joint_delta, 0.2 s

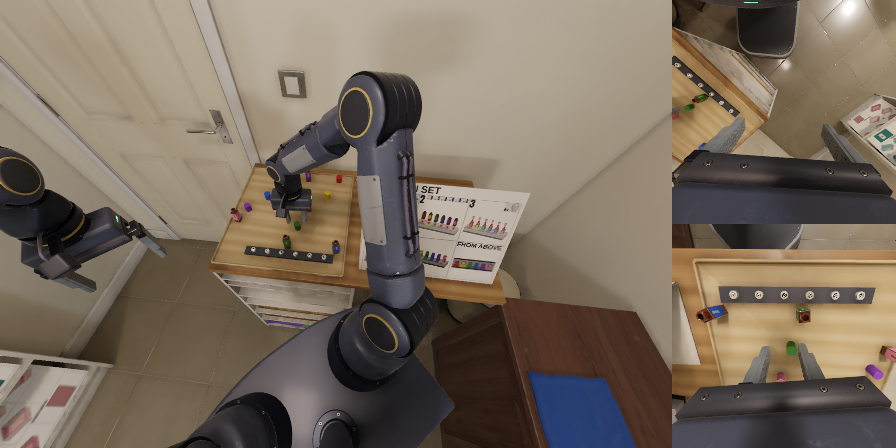R joints -6 36 -5 101 -24 47 56, 474 -201 114, 0 0 -100, 59 80 0, 40. L joints -16 13 4 95 -20 80 25, 413 167 324, 0 0 -100, 0 100 0, 110. Torso joints 586. Base. Head -35 55. Camera 32 -42 739, 47 -33 -82, -58 -82 0

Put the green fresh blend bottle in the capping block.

R456517508509494494545500 L500500500499500501500500
